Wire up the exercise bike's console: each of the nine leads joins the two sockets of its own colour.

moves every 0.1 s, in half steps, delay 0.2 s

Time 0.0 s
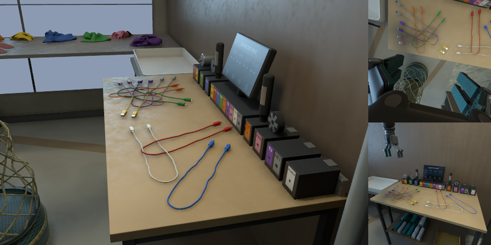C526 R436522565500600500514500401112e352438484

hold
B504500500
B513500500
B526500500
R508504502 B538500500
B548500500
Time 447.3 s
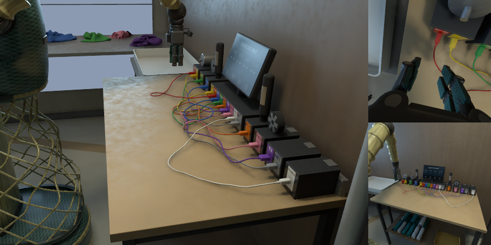C526 R489605643501600500522500403065e431465574

R470494494
R490498497
hold
hold
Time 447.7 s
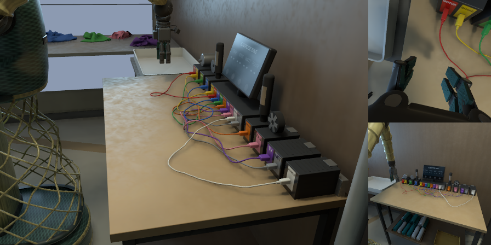C526 R478602641501600500522500403070e427460574

hold
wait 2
R501502498
hold
hold
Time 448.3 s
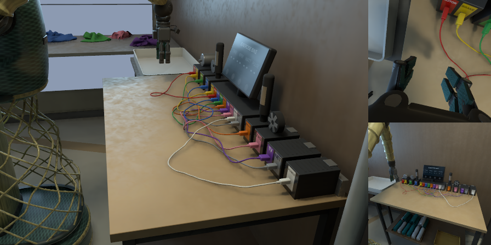C526 R478602641500600500522500403070e427461573

hold
hold
hold
hold
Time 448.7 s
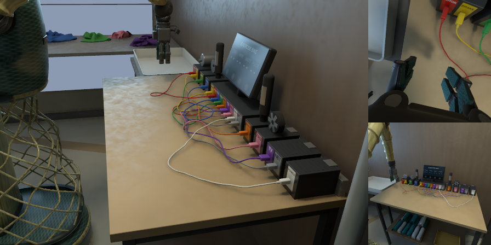C526 R478602641500600500522500403070e427461573

hold
hold
hold
hold
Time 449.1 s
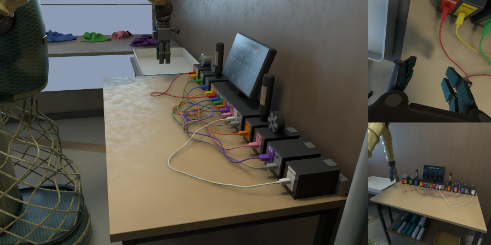C526 R478602641500600500522500403070e427461573

done
